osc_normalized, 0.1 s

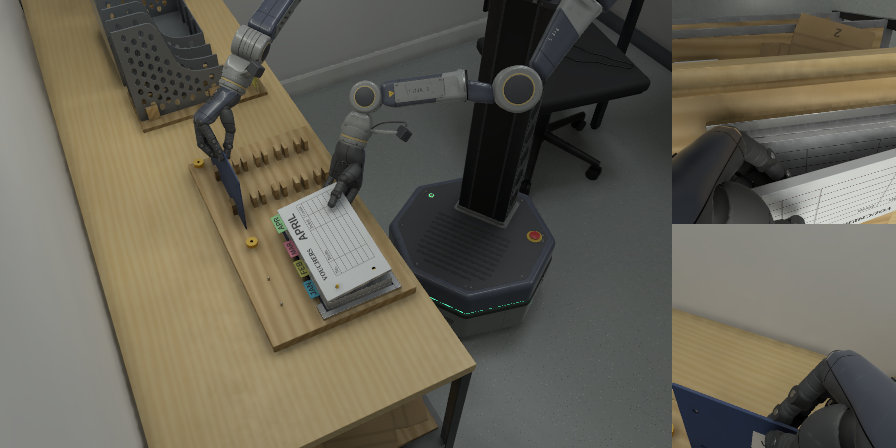R 634 -381 917, 33 34 -88, 84 -54 11, 0, tips 15 37 125, 22 50 125, 5 51 123, -13 50 122, -27 50 109. L 594 -125 854, 98 6 -20, 20 2 98, 14, tips 14 -30 125, 21 -59 126, 4 -59 126, -12 -59 121, -27 -58 109. Base. Camera 1349 390 1843, -54 -37 -75, -53 85 -3

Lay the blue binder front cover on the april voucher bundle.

[0.000, 0.000, 0.000, 0.000, 0.000, 0.000, 1.00, 0.000, 0.000, 0.000, 0.000, 0.000, 0.000, 0.000, 0.000, 0.000, 0.000, 0.000, 0.000, 0.000, 0.000, 0.000, -0.033, -0.048, -0.007, -0.006, 0.048, 0.000, 0.61, 0.006, -0.007, 0.000, 0.000, 0.000, 0.000, 0.000, -0.006, -0.003, 0.000, 0.000, 0.000, -0.003, -0.007, 0.000, 0.000, 0.000, 0.000]
